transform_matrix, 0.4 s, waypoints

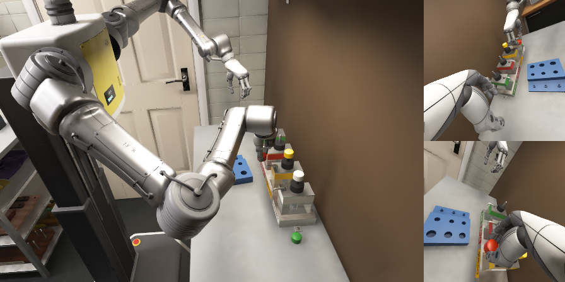R 593 -35 1035, 0 0 -100, 40 92 0, 25, tips 15 30 134, 26 70 136, 7 71 135, -11 47 60. L 551 345 1099, 0 0 -100, -70 71 0, 52, tips 13 -16 134, 25 -85 136, 7 -85 135, -11 -44 71. Base. Camera 431 -769 1615, -1 82 -57, 100 -3 -7
right matrix: -0.917 0.398 -0.003 0.593 0.398 0.917 -0.001 -0.035 0.002 -0.002 -1.000 1.035; gripper: 0.025; thumb: 0.015 0.030 0.134; index: 0.026 0.070 0.136; middle: 0.007 0.071 0.135; ring: -0.011 0.047 0.060
left matrix: -0.709 -0.705 -0.002 0.551 -0.705 0.709 0.000 0.345 0.001 0.001 -1.000 1.099; gripper: 0.052; thumb: 0.013 -0.016 0.134; index: 0.025 -0.085 0.136; middle: 0.007 -0.085 0.135; ring: -0.011 -0.044 0.071
base: 0.000 0.000 0.000

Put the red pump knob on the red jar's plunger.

right matrix: -0.932 0.363 0.004 0.655 0.363 0.932 -0.002 0.039 -0.005 0.000 -1.000 1.072; gripper: 0.010; thumb: 0.016 0.044 0.131; index: 0.024 0.062 0.134; middle: 0.006 0.065 0.133; ring: -0.011 0.046 0.060
left matrix: -0.709 -0.705 -0.001 0.551 -0.705 0.709 -0.001 0.345 0.001 0.000 -1.000 1.099; index: 0.025 -0.085 0.135; middle: 0.006 -0.085 0.135; ring: -0.011 -0.043 0.070
